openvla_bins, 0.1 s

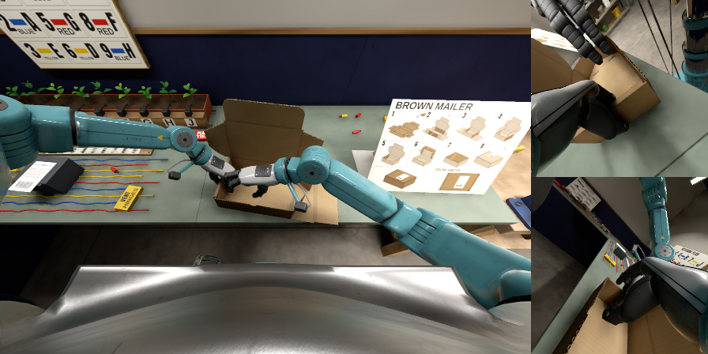R -62 43 517, -36 45 82, -92 -30 -25, 64, tips 15 13 125, 21 84 125, 4 101 125. L -142 29 624, -10 53 84, -99 -13 -4, 7, tips 12 -36 123, 21 -57 124, 4 -59 124. Base. Head 0 57. Camera 565, 0 -54 -84

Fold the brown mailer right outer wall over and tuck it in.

142 137 123 127 133 125 159 128 128 128 128 128 128 128 124 128 128 128 128 128 128 128 0 128 128 128 128 128 128 128 128 128 128 128 128 128 128
